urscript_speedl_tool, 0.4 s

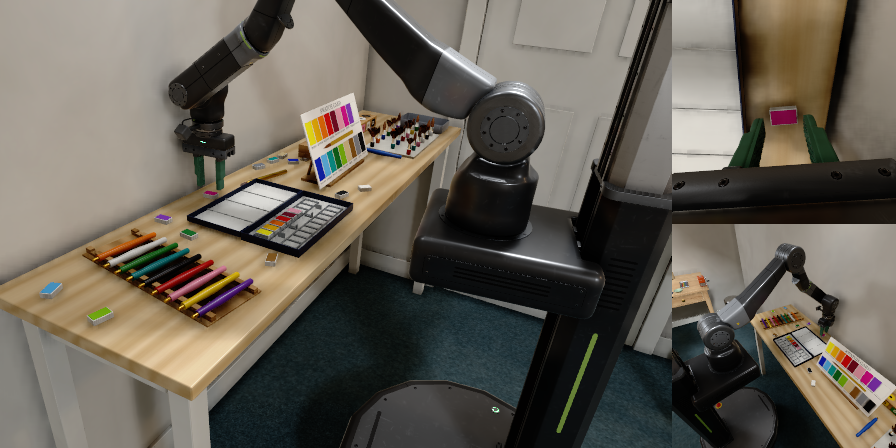R -267 459 1090, 0 100 0, -95 0 32, 41. Base. Camera 497, 3 45 89, 100 -7 0

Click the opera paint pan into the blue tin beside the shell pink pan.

speedl(in_tool([0.002, 0.000, 0.038, 0.00, -0.02, 0.02]), a=5)
rq_move(161)
set_base([0.000, 0.000, 0.000])
